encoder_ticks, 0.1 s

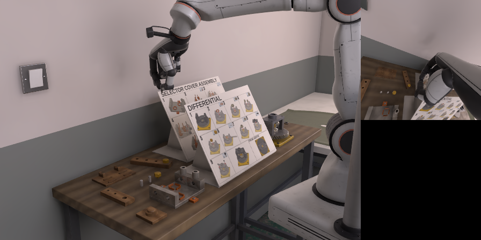R joints -39 1 97 -53 68 42, 564 283 1185, 4 -1 -100, 99 -17 4, 0, tips 24 51 154, 26 80 157, 9 64 88, -14 61 80, -31 59 72. Torso joints 516. Base. Camera -458 970 1457, 77 -57 -29, -60 -80 -2
1609,2059,3152,1450,2824,2520,0,24,51,154,26,80,157,9,64,88,-14,61,80,-31,59,72,516,0,0,2048

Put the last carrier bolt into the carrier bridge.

1682,2000,3214,1513,2763,2443,0,25,55,152,27,76,155,9,63,89,-14,61,80,-30,59,73,515,0,0,2048
